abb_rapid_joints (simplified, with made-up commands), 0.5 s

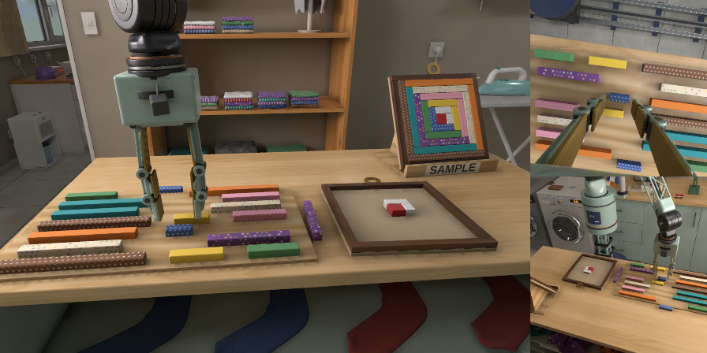R joints -46 58 75 -1 48 46, 685 677 67, 0 -2 -100, -1 100 -2, 60. Torso joints 223. Base. Camera 105 560 371, 91 -7 -40, -8 -100 0
MoveAbsJ [-46.2,58.1,75.3,-0.9,47.7,46.5], v10, fine, tool0;
g_MoveTo 59.6;
Set_torso [222.8];
Set_base [0.0,0.0,0.0];

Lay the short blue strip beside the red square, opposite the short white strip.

MoveAbsJ [-46.0,57.9,76.0,-0.1,46.2,45.7], v10, fine, tool0;
